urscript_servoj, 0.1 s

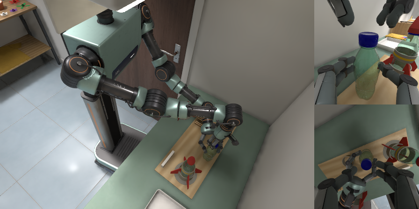R joints 59 -17 38 -9 -98 135, 659 -65 211, 0 0 -100, -53 -85 0, 42, tips 0 -30 145, 12 29 146, -12 29 147. L joints 32 -10 39 74 -50 -11, 659 -64 115, 46 -84 -29, -88 -48 0, 50, tips 0 34 145, 12 -32 146, -12 -34 146. Torso joints 816. Base. Camera 556 -598 1060, -24 57 -79, 90 43 3
servoj([1.0271, -0.2958, 0.6669, -0.1499, -1.7058, 2.3624]) # right
rq_move(170) # right
set_thumb([0.000, -0.030, 0.145]) # right
set_index([0.012, 0.029, 0.146]) # right
set_middle([-0.012, 0.029, 0.147]) # right
servoj([0.5591, -0.1814, 0.6738, 1.2975, -0.8719, -0.1945]) # left
rq_move(153) # left
set_thumb([0.000, 0.034, 0.145]) # left
set_index([0.012, -0.032, 0.146]) # left
set_middle([-0.012, -0.034, 0.146]) # left
set_torso([0.816])
set_base([0.000, 0.000, 0.0000])

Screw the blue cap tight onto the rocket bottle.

servoj([0.9512, -0.2929, 0.9213, -0.1492, -1.8445, 2.2667]) # right
rq_move(169) # right
set_thumb([0.000, -0.031, 0.145]) # right
set_index([0.012, 0.028, 0.146]) # right
set_middle([-0.012, 0.028, 0.146]) # right
servoj([0.5515, -0.1830, 0.6930, 1.2862, -0.8745, -0.1808]) # left
rq_move(183) # left
set_thumb([0.000, 0.018, 0.141]) # left
set_index([0.012, -0.021, 0.144]) # left
set_middle([-0.012, -0.021, 0.144]) # left
set_base([0.000, 0.000, -0.0004])
